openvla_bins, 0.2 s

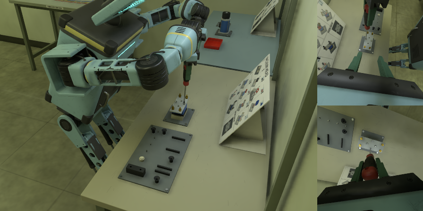R 123 -135 1284, -1 81 59, -15 -59 80, 33. L 151 -255 1406, -24 97 -8, -94 -21 28, 46. Base. Camera 856, 1 -82 -57

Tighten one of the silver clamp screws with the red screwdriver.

127 128 128 125 203 181 1 128 128 128 128 128 128 108 128 128 128
